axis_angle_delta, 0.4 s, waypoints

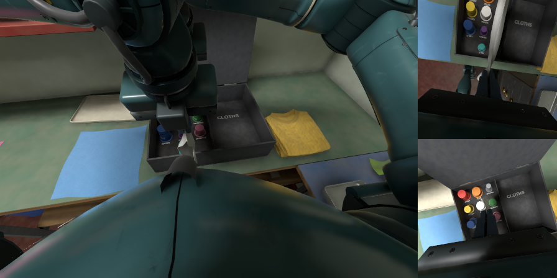R 468 0 237, 40 -5 -91, -4 -100 3, 2. L 289 10 240, 23 -3 -97, -5 -100 2, 2. Base. Head -8 55. Camera 101 -10 460, 57 -8 -82, -14 -99 0

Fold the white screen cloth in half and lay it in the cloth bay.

right position: 2.4 -5.2 0.0; rotation: -0.77 -0.08 0.64 2.5; gripper: 0.5
left position: 2.2 -5.8 0.0; rotation: -0.76 -0.47 0.45 3.1; gripper: 0.5
head: -0.1 -0.1
